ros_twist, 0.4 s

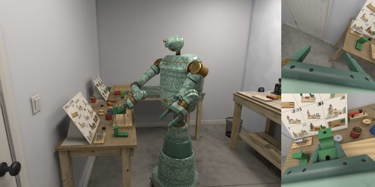R 531 -93 139, 74 -35 -58, -42 -91 1, 40. L 443 398 204, 75 -16 -64, -20 -98 0, 110. Base. Camera 1043 1186 619, -47 -85 -24, -87 48 -1

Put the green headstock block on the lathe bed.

right_twist: {linear: {x: 0.000, y: 0.000, z: -0.040}, angular: {x: 0.00, y: 0.00, z: 0.00}}
right_gripper: {position: 0.030}
left_twist: {linear: {x: 0.000, y: 0.000, z: 0.000}, angular: {x: 0.00, y: 0.00, z: 0.00}}
left_gripper: {position: 0.110}
cmd_vel: {linear: {x: 0.000, y: 0.000}, angular: {z: 0.000}}
